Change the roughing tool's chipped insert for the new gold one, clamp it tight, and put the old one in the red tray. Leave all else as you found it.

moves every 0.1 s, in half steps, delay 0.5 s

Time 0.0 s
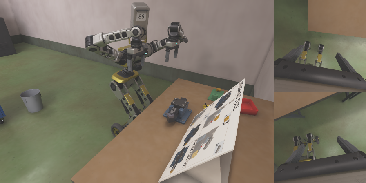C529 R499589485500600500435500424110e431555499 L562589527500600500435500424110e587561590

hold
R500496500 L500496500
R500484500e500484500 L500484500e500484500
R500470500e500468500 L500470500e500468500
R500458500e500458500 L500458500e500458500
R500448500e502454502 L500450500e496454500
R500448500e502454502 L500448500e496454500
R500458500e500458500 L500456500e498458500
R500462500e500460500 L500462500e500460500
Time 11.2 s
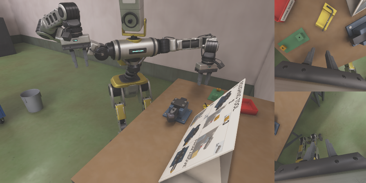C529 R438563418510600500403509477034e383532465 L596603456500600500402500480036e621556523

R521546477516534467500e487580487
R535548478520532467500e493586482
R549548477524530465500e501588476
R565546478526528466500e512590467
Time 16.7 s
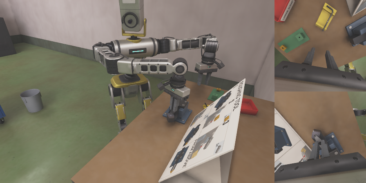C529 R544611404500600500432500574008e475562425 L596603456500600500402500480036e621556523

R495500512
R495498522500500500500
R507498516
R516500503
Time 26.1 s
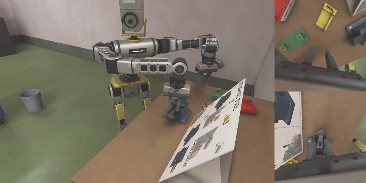C529 R544611404500600501403500524027e475561425 L597603456500600500402500480036e621556524

R500500500500538500500
R500502500500542500500
R500506500500534500500
R500514500500520500500
R500514500500508500500
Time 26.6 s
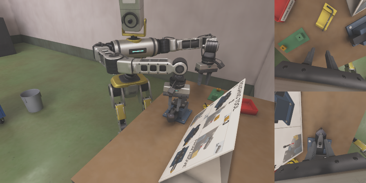C529 R544611404500600501404500530027e475561425 L597603456500600500402500480036e621556524

hold
R500502500500500500473
hold
R500500500
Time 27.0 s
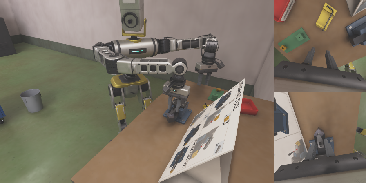C529 R544612404501600500416500554027e475562424 L597603456500600500402500480036e621556524

hold
hold
hold
R500486500
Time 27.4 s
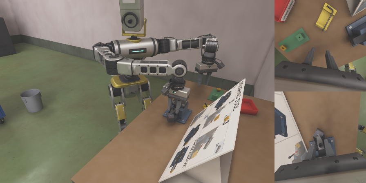C529 R544613404501600500417500556017e475562424 L597603456500600500402500480036e621556524

R498472500
R494464500
R488462499
R472466498
R454474497 L498500498
R434484496 L487500487
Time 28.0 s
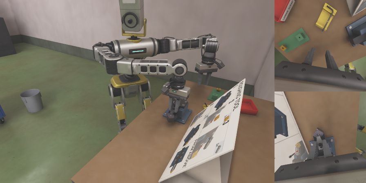C529 R544610404500600500417500555017e475561424 L597603456500600500402500480036e621556524

R420492495 L472498472
R406498494 L447496447
R398500496 L426496425e472476406
R394502496 L413496413
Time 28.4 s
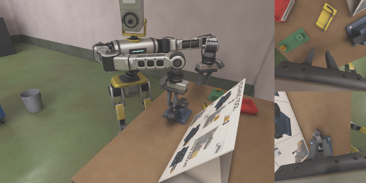C529 R538603404501600500417501555017e468558422 L596603456500600500402500480036e621556523

R394502496 L408496406
R394502494500500502500 L404496404
R394502494 L404496402
R398502496 L404496402
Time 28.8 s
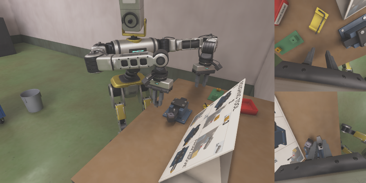C529 R518602403501600500417501555017e448558418 L586603445500600500402500480036e618553509

R406500496 L404496404e401490412
R430500496 L409498408
R456500497 L419502415
R480500499 L438514436
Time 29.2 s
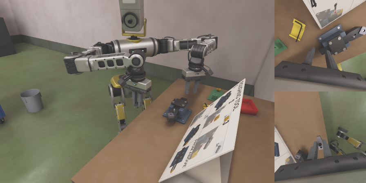C529 R495603402500600500417501555017e426560420 L566602424501600501402501480036e604551485

R494500500 L459522455
L481528477
L496532492
L502520498
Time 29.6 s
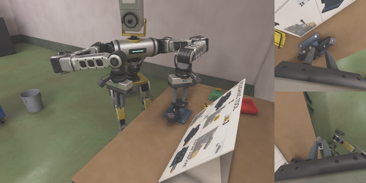C529 R479603401500600500417500555017e413561425 L546602404500600501402501480036e581550467

hold
hold
L502514502
L502528502500502500500
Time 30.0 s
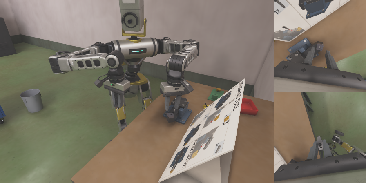C529 R479603401500600500417500555017e412561425 L540607398500600500402501480036e573554462

L502532502
L500526502
L500516500
hold
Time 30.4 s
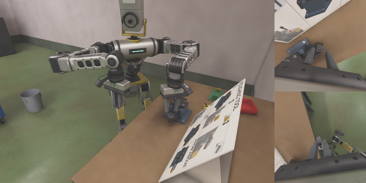C529 R479603401500600500417500556017e412561425 L540609398500600500402500480036e573555463

hold
L500500502500500500464
hold
hold
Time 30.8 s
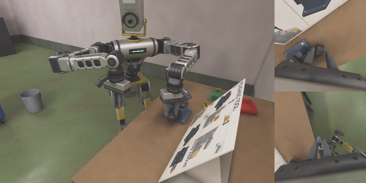C529 R479603401500600500417500556017e412561425 L540615399500600500402500481036e574558462

hold
hold
hold
L500482500
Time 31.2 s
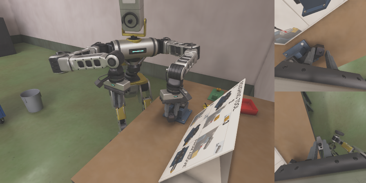C529 R479603401500600500417500556017e412561425 L540615399500600500402500481025e574558462

L504464500
L524452507498496500500
L549454515496492498500
L581466525494490496500
L604484532494486494500
L620494537494484494500
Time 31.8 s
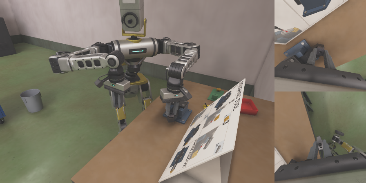C529 R479603401500600500417500556017e412561425 L541611399500600500402500481025e574556463

L628500542493484492500
L632500542491482491500
L632500542490482493500e570496574
L632500542490482493500
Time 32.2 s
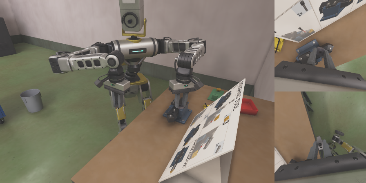C529 R479603401500600500417500556017e412561425 L557604404504600496404502473025e588551470

L632500542490482493500
L632500540490484493500
L632500540490484493500
L630500542490482493500
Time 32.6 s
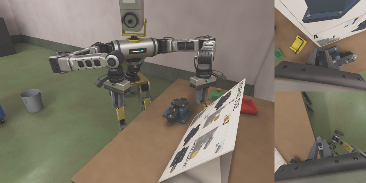C529 R479603401500600500417500556017e412561425 L585604413510599490408505461025e605551486

L630500542488482493500
L626502540488484493500
L616504537490484495500e513508545
L594512530492488496500e508506533
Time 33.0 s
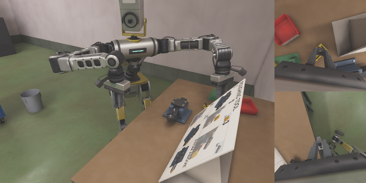C529 R479603401500600500417500556017e412561425 L614604422516597484414506449025e615553503

L573520522492492496500
L543530513496494498500
L522538507498496500500
L506540502
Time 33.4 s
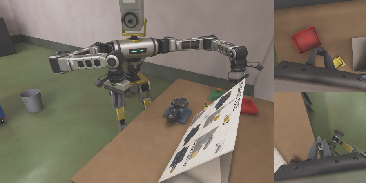C529 R479603401500600500417500556017e412561425 L641605432522595479422505438025e620556514

L502534500
L500520500
hold
L498500500
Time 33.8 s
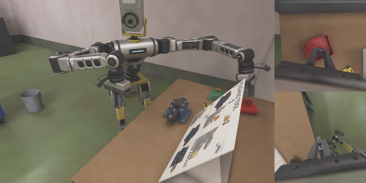C529 R479603401500600500417500556017e412561425 L652611435525594477425504434025e621559518

hold
hold
hold
L500512500
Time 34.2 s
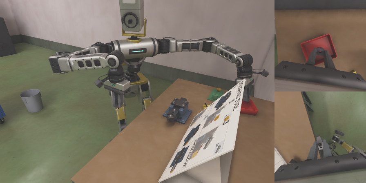C529 R479603401500600500417500556017e412561425 L653616435525594477425504434025e621560518

L500526500
L500540500
L500544500
L500536500
L500522500500500498515
L500510500500500498509
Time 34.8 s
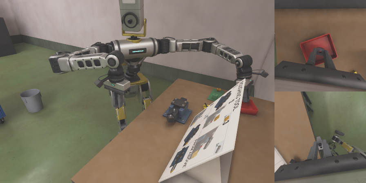C529 R479603401500600500417500556017e412561425 L653619435525594477425504434025e621561517

hold
hold
hold
hold
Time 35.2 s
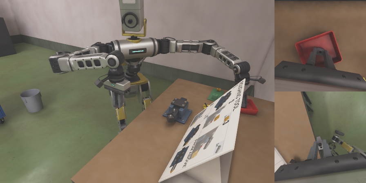C529 R479603401500600500417500556017e412561425 L653626435525594477425504434040e621564517

hold
L500482500
L500462502
L498446508500498502500
L493442522502496506500
L485454555505488512500
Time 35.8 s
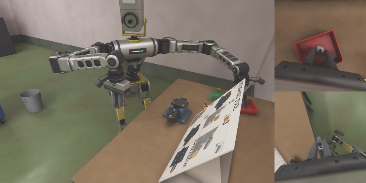C529 R479603401500600500417500556017e412561425 L653627435526594477425504434034e621564517

L477470589509478519507
L469482616511472523500
L464490632515468525500
L464496632516468525500
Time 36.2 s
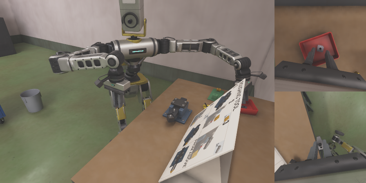C529 R479603401500600500417500556017e412561425 L652617437524594478426503433034e621561520

L464500622517470523500
L472512596513476517500
L482522565509484511500
L490530533508492506500
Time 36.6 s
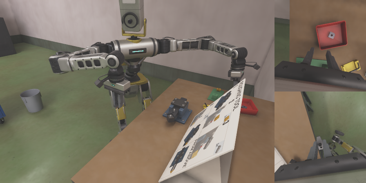C529 R479603401500600500417500556017e412561425 L645612461512599489440498420041e622562537

L495532512
L500520502
hold
L500500500
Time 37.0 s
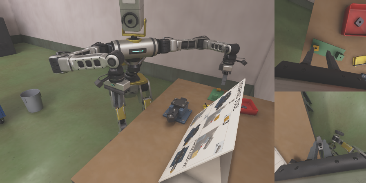C529 R479603401500600500417500556017e412561425 L639614481501600498456499410041e620565552

hold
L500504500
L500518502
L500532504
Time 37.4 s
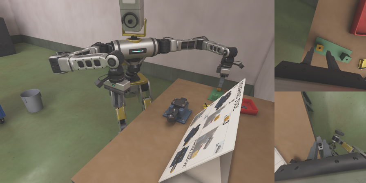C529 R479603401500600500417500556017e412561425 L639618483500600500456500410041e620565552

L500536502
L500532502
L500518500
L500506500
hold
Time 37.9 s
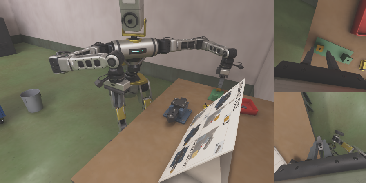C529 R479603401500600500417500556017e412561425 L639622483500600500456500410041e619566553

L500500500500500500460
hold
hold
hold
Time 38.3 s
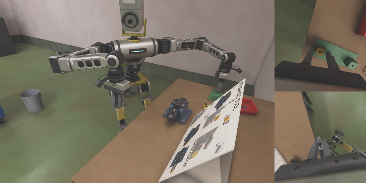C529 R479603401500600500417500556017e412561425 L639626483500600500456500410041e620566553

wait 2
L500482500
L500462500
L494440496
L487430489500502500500
L473432478500508500500
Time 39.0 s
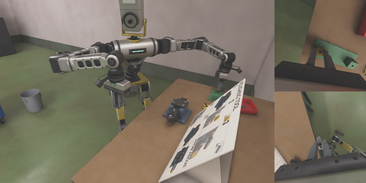C529 R479603401500600500417500556017e412561425 L639626483500600500456500410025e620566553

L460444467500512500500
Re500500502 L441460450500516500500e509478456
L424476435500520500500e508472442
L411488422500524500500
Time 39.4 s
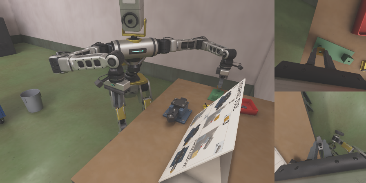C529 R479603401500600500417500556017e412561425 L638616483500600500456500410025e620565552

L401496414500528500500
L395500411500528502500
L395500411500528502500
L395498411500528502500e481476393
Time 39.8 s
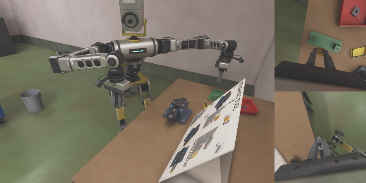C529 R479603401500600500417500556017e412561425 L627606474500600500447500415025e621561543

L395498409498528500500e469476388
L395498411498528500500e459480389
L395500411500528500500e449488391
L395498409500528500500e436490392
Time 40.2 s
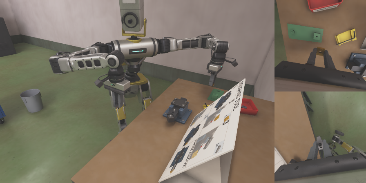C529 R479603401500600500417500556017e412562425 L606605455500600500431501427025e621556522

L395498409498528502500e426492397
L397498412498528502500
L397500412498528500500
L401502414498528500500
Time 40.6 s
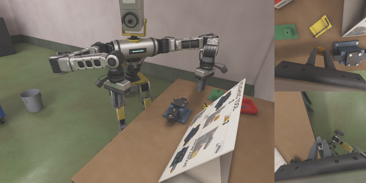C529 R479603401500600500417500556017e412562425 L583605435500600501417501444025e612551497

L409504420498526500500
L430510438498520500500
L453520455498514500500
L478528475
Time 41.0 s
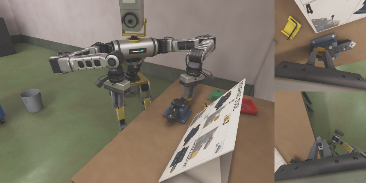C529 R479603401500600500417500556017e412562425 L560604416500600501407500463025e594551475

L495530492498502500500
L502518498
hold
hold
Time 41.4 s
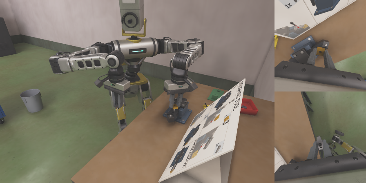C529 R479603401500600500417500556017e412562425 L542606401500600501402500479025e574554463

L500504502
L500508502
L502512500
L502512500
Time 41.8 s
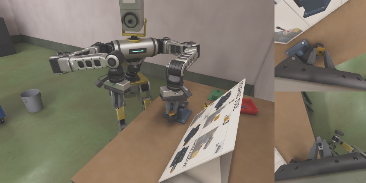C529 R479603401500600500417500555017e412562425 L540611398500600500402500481025e574556462

L500512500
L500510500
L500506500
hold
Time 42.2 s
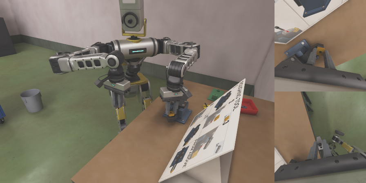C529 R479603401500600500417500556017e412562425 L540613399500600500402500481025e574557462

hold
L500502502
hold
hold
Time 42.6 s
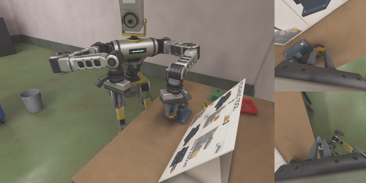C529 R479603401500600500417500556017e412562425 L540615399500600500402500481025e574558462

hold
L502502500500500500515
L502502500500500500509
hold
L498500500
L498490500
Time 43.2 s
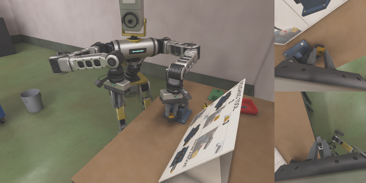C529 R479603401500600500417500556017e412562425 L540615399500600500402500481025e574558463

L498474500
L504458504500494500500
L511446509498484498500
L521448517496470496500
